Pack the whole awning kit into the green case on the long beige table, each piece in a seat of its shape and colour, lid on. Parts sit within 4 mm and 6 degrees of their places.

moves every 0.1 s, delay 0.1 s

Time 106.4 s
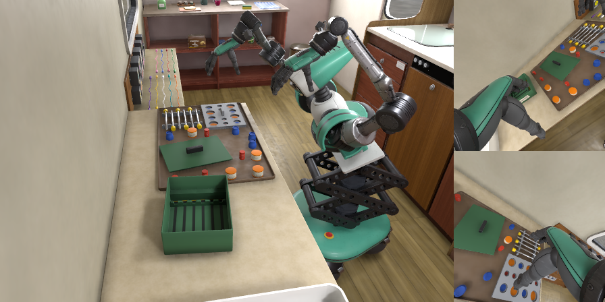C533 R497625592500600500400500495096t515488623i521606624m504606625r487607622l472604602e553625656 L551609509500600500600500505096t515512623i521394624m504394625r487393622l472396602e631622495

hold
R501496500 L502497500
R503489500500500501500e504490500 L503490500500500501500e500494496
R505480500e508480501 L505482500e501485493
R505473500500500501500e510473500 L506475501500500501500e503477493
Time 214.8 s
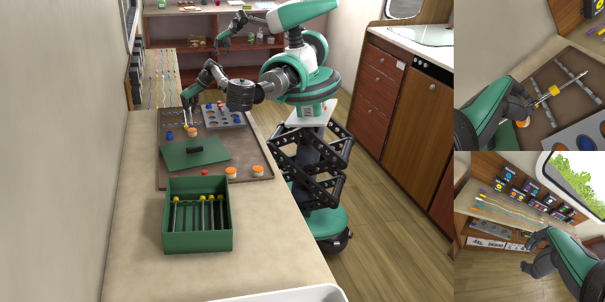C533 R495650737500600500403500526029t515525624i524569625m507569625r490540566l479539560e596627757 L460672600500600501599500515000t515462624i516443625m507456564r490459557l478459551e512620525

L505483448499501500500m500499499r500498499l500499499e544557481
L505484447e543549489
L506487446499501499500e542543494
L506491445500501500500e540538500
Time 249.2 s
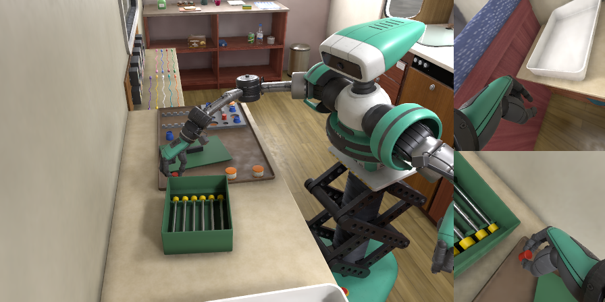C533 R455682499500600500406500465015t515531624i524560626m506561625r490540562l479540556e522637581 L607644369500600500550500587004t515467624i516439625m506457574r490460566l479461560e676654413

R518481543e513490545
R520491548i498492497r500501497l500500498
R521497550
R521500550
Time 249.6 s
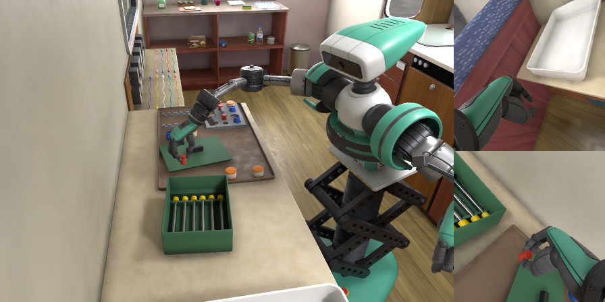C533 R462674516499600500406499465015t515531624i524560626m506561625r490540559l479541553e527633599 L607644369500600500550500587004t515467624i516439625m506457574r490460566l479461560e676654413

R521500550r500501499l500501499
R522500550
R522500550
R521500551r499501499l500500499
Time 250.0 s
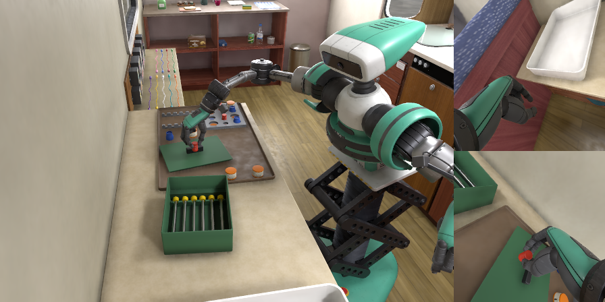C533 R471674538499600500406499465015t515531624i524560625m506561625r490542557l478542552e540633619 L607644369500600500550500587004t515467624i516439625m506457574r490460566l479461560e676654413

R521500550
R521500550
R521500550
R521499550
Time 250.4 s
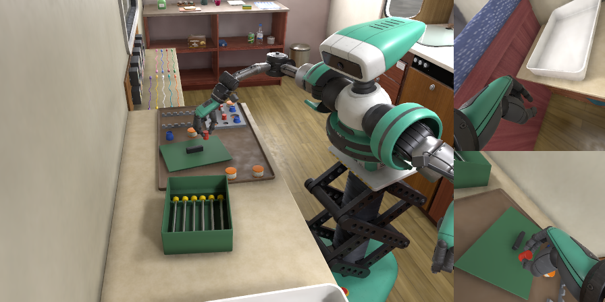C533 R480674560500600500406500465015t515531624i524560625m506561625r489542556l478542551e558630634 L607644369500600500550500587004t515467624i516439625m506457574r490460566l479461560e676654413

R521500549e548493517
R520500549e550495514
R520500549e548495509
R520501549500500500500e546495505
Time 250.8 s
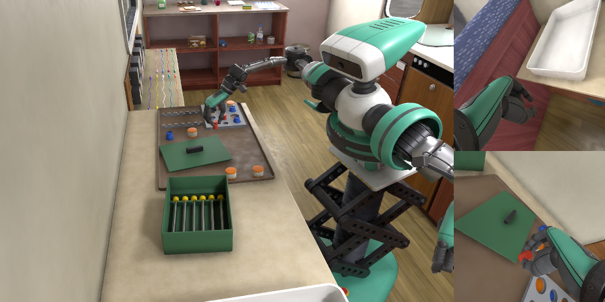C533 R489674581500600500406500465015t515531624i524560625m506561625r489542556l478542551e580627641 L607644369500600500550500587004t515467624i516439625m506457574r490460566l479461560e676654413

R520505548
R518510544
R513516531
R507517517
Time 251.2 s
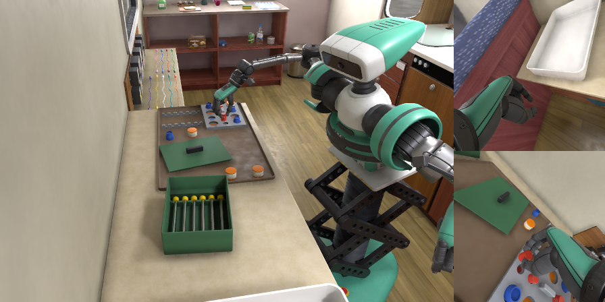C533 R498676602500600500406499465015t515531624i524560625m506561625r489542556l478542551e598624643 L607644369500600500550500587004t515467624i516439625m506457574r490460566l479461560e676654412

R502511506
hold
hold
hold
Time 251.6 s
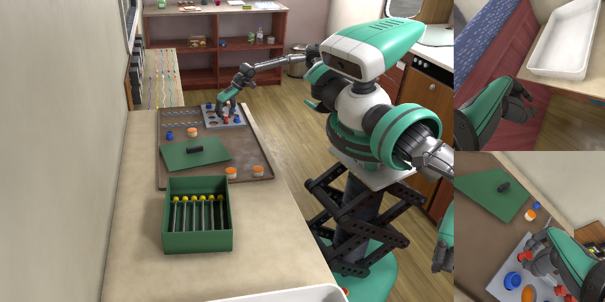C533 R500681606500600500406500465015t515531624i524560625m506561625r489542556l478542551e601624642 L607644369500600500550500587004t515467624i516439625m506457574r490460566l479461560e676654413

R499501501
R499503501
R499505501
R500506501t500510497i499494498m500496498
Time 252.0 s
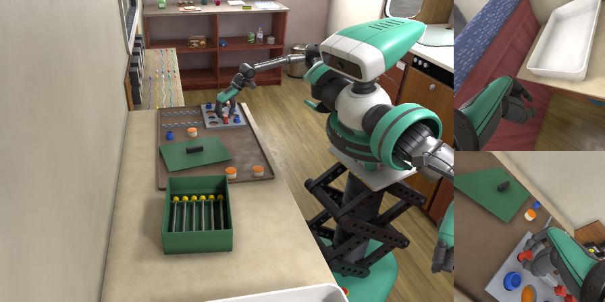C533 R499682606500600500406500465015t515531624i524560625m506561625r489542556l478542551e601624642 L607644369500600500550500587004t515467624i516439625m506457574r490460566l479461560e676654413

R500506500t500503499i500498499m500499499
R500506500t500499500i500501500m500501500
R500504500t501499500m500501500
R500502500t501499500i500502500m500502500
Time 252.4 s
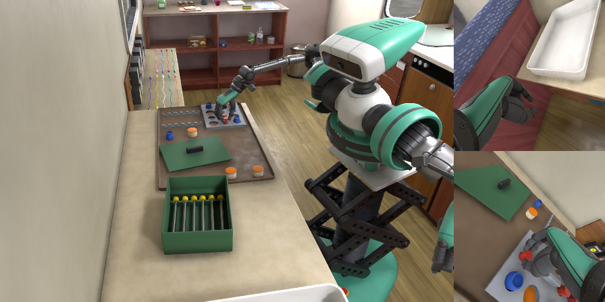C533 R499685607500600500406500465018t515529624i524561625m506562625r489542556l478542551e600624642 L607644369500600500550500587004t515467624i516439625m506457574r490460566l479461560e676654413

Rt500498500i500503500m500502500
Rt500495500i500507500m500506500r500499501l500499501
Rr501497503
Rt500498500r500499506l501498505
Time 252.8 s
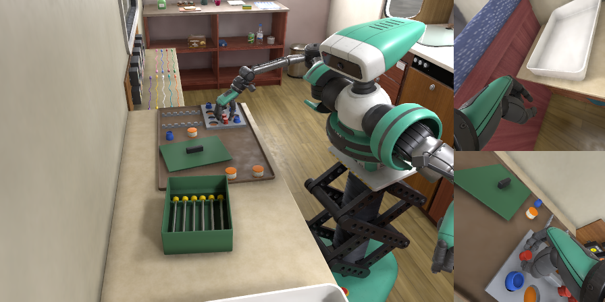C533 R499685607500600500406500465026t515525624i524567625m506567625r490542557l478541551e600624642 L607644369500600500550500587004t515467624i516439625m506457574r490460566l479461560e676654413

R500498499r500499505l501499504
R500489498500501500500
R499479494t500497500i500503500m501503500r500500502l500500502e499503500
R494474480500503500500t500492500i500509500m501509500r500500502e490503501
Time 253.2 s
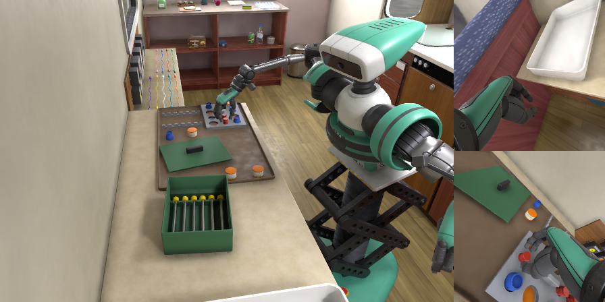C533 R499682606500600500406500466029t515524624i524569626m506569625r490540562l478540556e600624642 L607644369500600500550500587004t515467624i516439625m506457574r490460566l479461560e676654413

R490475465500506500500t500491500i500509500m500510500r500500502l500500502e477501501
R488485454500507499500r500500502e467501501
R488494449500508500500r500500502l501500502e459502498
R491499446500509500500e454505495
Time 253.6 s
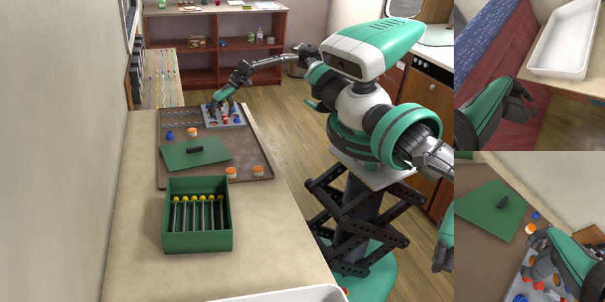C533 R495674590500600500403500474048t515516624i524578626m506579625r490540565l478540558e592625643 L607644369500600500550500587004t515467624i516439625m506457574r490460566l479461560e676654413

R495500445500509500500e452509492
R499500446500509500500l500500501
R504500446500509500500
R510500446500510500500
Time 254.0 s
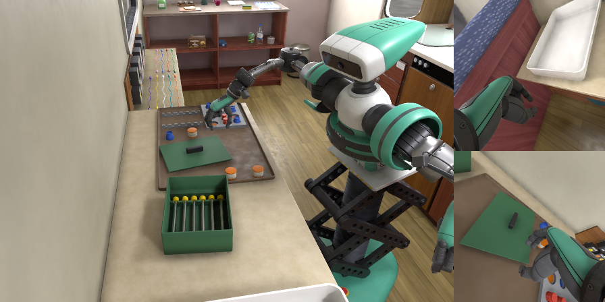C533 R493674569500600501401500486049t515515624i524579626m506579625r490540566l479539559e571628639 L607644369500600500550500587004t515467624i516439625m506457574r490460566l479461560e676654413

R515500447499510500500
R519500450499509500500
R524500452500508500500
R529500454500508500500
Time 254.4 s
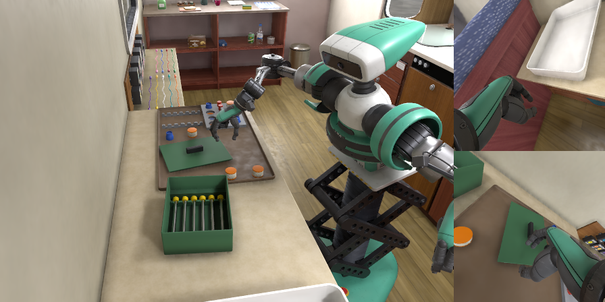C533 R500674544500600500400500502049t515515624i524579626m506579625r490540566l478539560e550632628 L607644369500600500550500587004t515467624i516439625m506457574r490460566l479461560e676654413

R532500456500508500500e459505454
R535500458500508499500e462503450
R537500460500508499500e467499446
R538502462500507499500e472490444
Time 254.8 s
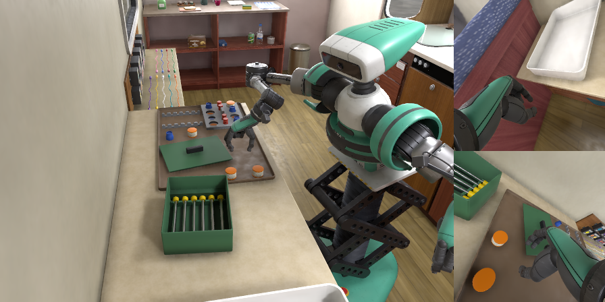C533 R513674527500600500401500512049t515515624i524579626m506579625r490540566l478539560e532635609 L607644369500600500550500587004t515467624i516439625m506457574r490460566l479461560e676654412

R536506465500507500500e478481444
R526512475501505500500e486484457
R514514486500503499500e494490476
R506510495e498496491
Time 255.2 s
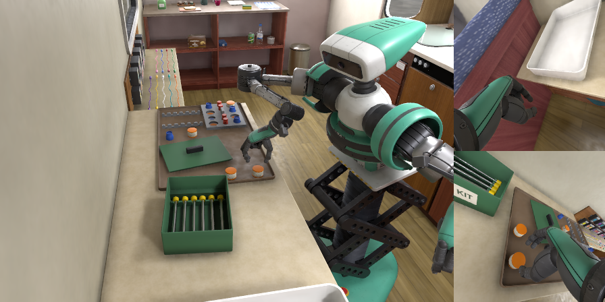C533 R528677512499600501403499522049t515515624i524579626m506579625r490540566l478539560e523629587 L607644368500600500550500587004t515467624i516439625m506457574r490460566l479461560e676654413

hold
hold
R500500500
R500502500
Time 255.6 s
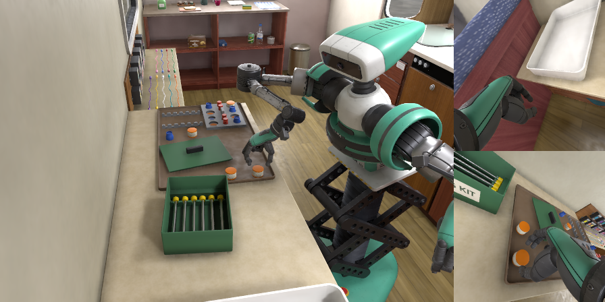C533 R529679511500600500403500523049t515515624i524579626m506579625r490540566l478539560e522628584 L607644369500600500550500587004t515467624i516439625m506457574r490460566l479461560e676654413

R500508501e501496499
R499514502t500503500i500497500m500498500e501493499
R499514502t500505500i500494500m500495500e501493499
R500511501e500495499
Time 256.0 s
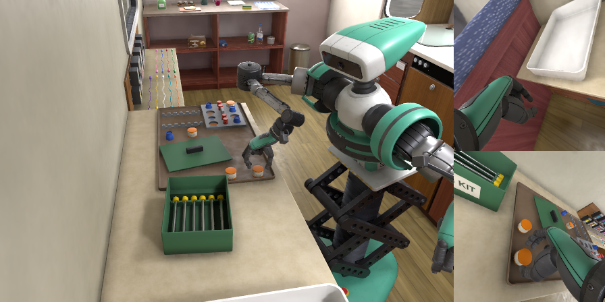C533 R528683512500600500403500523046t515516624i524577626m506578625r490540566l478539560e522626584 L607644369500600500550500587004t515467624i516439625m506457574r490460566l479461560e676654413

R500506500t500504500i500494500m500496500e500495498
R500504500t500503500i500494500m500496500e500495498
Rt500503500i500494499m500496500
Rt500498500i499500499m500496500
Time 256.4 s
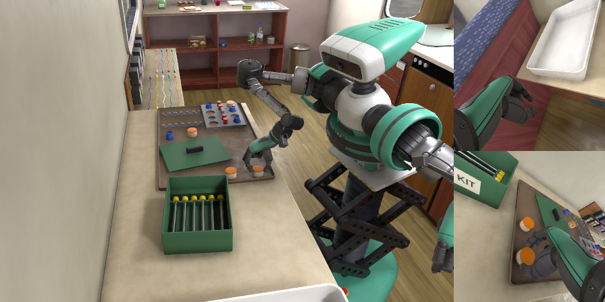C533 R528686511500600500403500523036t515520624i524570626m506572625r490540566l478539560e522624584 L607644369500600500550500587004t515467624i516439625m506457574r490460566l479461560e676654412

Rt500502500i499498500m501500500
Rt501508499i499496499m500499499r500500499l501500499
R500498501t501512498i500494499m500497499r500500497l501500497
R500489501e502489500
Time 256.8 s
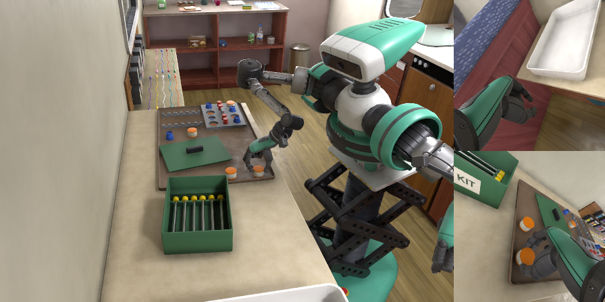C533 R528686512500600500403500523036t515520624i524569625m506572625r490540566l479539559e522624584 L607644369500600500550500587004t515467624i516439625m506457574r490460566l479461560e676654412

R499478502i499494499m500496499r500500497l501500497e503482504
R494466508i499493499r500500497e507482513
R487461518500501500500m500495499l500500498e511484527
R478471530500503500500r500500497l500500498
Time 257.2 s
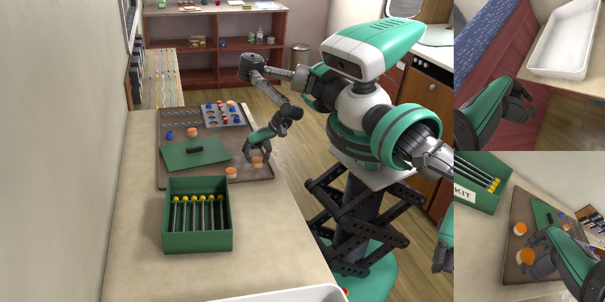C533 R526675514500600500403500523034t515521624i524569626m506571625r490540561l479539555e524618587 L607644368500600500550500587004t515467624i516439625m506457574r490460566l479461560e676654413

R471487540500504500500
R468496544500503500500t501512498r500501497l500501498
R469499545501503500500t501514497i499492498m500495498l500501498
R471499546501504501500r500501498l500501498
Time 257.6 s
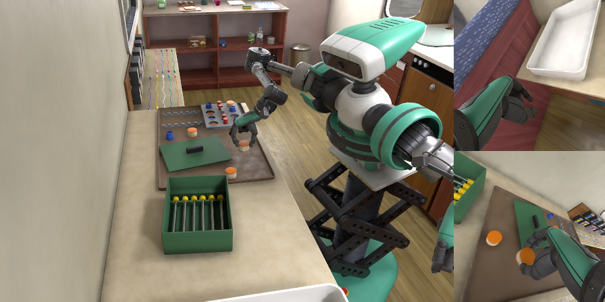C533 R516669529501600499404501527034t515521624i524569626m506571625r490540559l479540553e532618607 L607644369500600500550500587004t515467624i516439625m506457574r490460566l479461560e676654413

R474500547500504501500r500501499
R477500549500504501500r500501499l500501499
R480500551500504500500
R485499552500504500500
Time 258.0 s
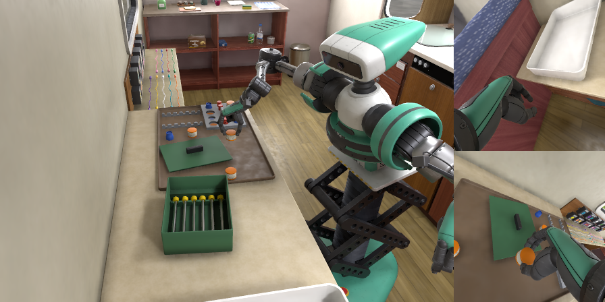C533 R503669552500600500406500533034t514521624i524569626m506571625r490541557l478541551e546624625 L607644369500600500550500587004t515467624i516439625m506457574r490460566l479461560e676654413

R489499553500504501500r499501499
R494499554501504501500
R498500554501505500500e546514518
R502499554500505500500e546518515 Le498502499
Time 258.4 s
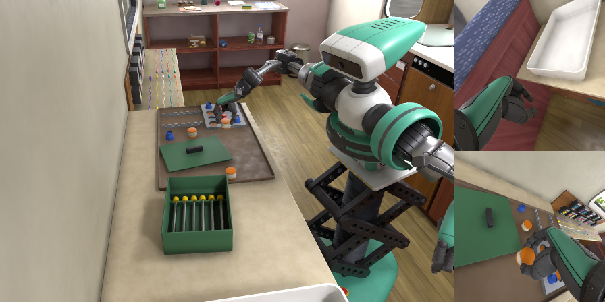C533 R499669576500600500408500539034t514521624i524569626m506571625r490542556l478542551e565629637 L607644369500600500550500587004t515467624i516439625m506457574r490460566l479461560e676654413

R506499553500504500500
R510499553500504501500
R514500553501504500500
R516500552501504500500t502514497r500501500e547514500
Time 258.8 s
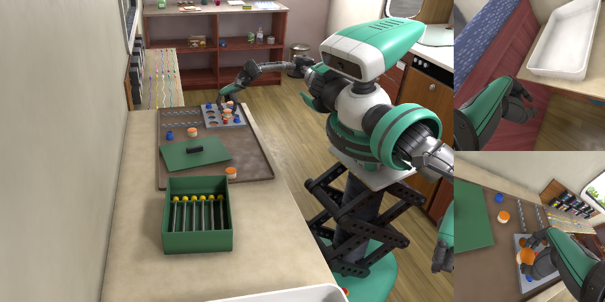C533 R502669599500600499411500545034t514521624i524569626m506571625r490542556l478542551e586636642 L607644369500600500550500587004t515467624i516439625m506457574r490460566l479461560e676654412

R517502551500504500500e545516496
R515512546500503500500e540513494
R513522538501503500500e533508493
R508526523e523505495
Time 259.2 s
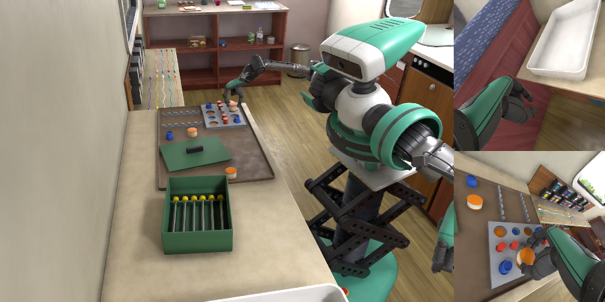C533 R509673620500600500413500549034t515521624i524569626m506571625r490543556l478542551e606642641 L607644369500600500550500587004t515467624i516439625m506457574r490460566l479461560e676654412

R503522510
R501512502
R500504500
hold
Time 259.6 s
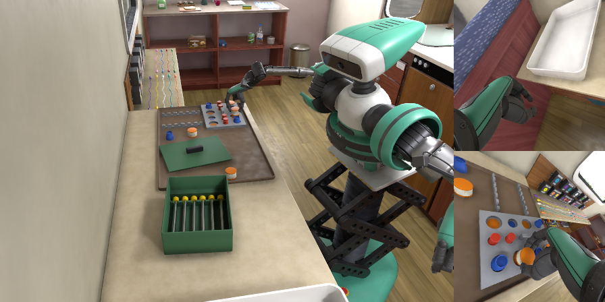C533 R510681625500600500414500550034t515521624i524569626m506571625r490543556l478542551e612644639 L607644369500600500550500587004t515467624i516439625m506457574r490460566l479461560e676654412

hold
R499502499
R498504499
R499505499
R500506500t502510499i499494499m500496499
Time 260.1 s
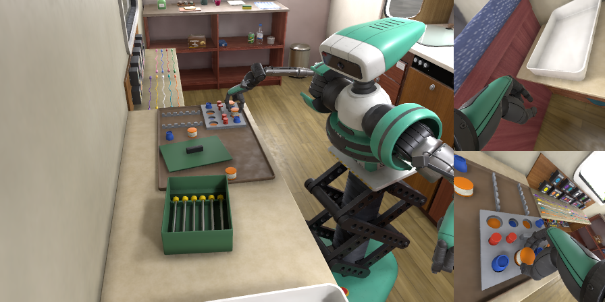C533 R510682624500600500414500550034t515521624i524569626m506571625r490543556l478542551e612643639 L607644369500600500550500587004t515467624i516439625m506457574r490460566l479461560e676654412

R500507500t501504500i500498500m500499500
R500506500t500499500i500501500m500501500
R500504500i500501500m500501500
R500502500t500498500i500502500m500502500
